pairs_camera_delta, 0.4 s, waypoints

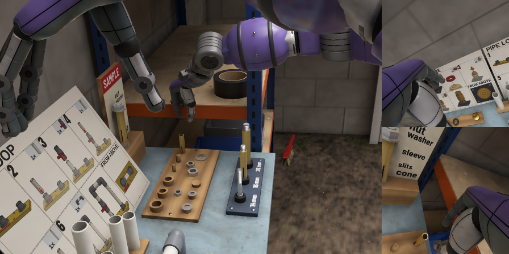R -17 -30 1139, 7 89 45, -62 -32 72, 16, tips 15 25 124, 15 68 125, 7 43 74, -10 40 66. L -91 -19 378, 7 89 45, 99 -10 3, 96, tips 15 12 123, 21 -106 124, 4 -106 125, -13 -107 122. Base. Camera 597, -7 -89 -45

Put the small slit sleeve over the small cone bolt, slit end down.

R: position x=-7 y=+40 z=+10 rotation rx=+0.1 ry=+0.0 rz=+0.0 grip=-1 thumb thumb_x=+0 thumb_y=+0 thumb_z=+0 index index_x=+0 index_y=+0 index_z=+0 middle middle_x=+0 middle_y=+0 middle_z=+0 ring ring_x=+0 ring_y=+0 ring_z=+0 | L: position x=+0 y=+0 z=+0 | base forward=+0 left=+0 turn_left=+0.0
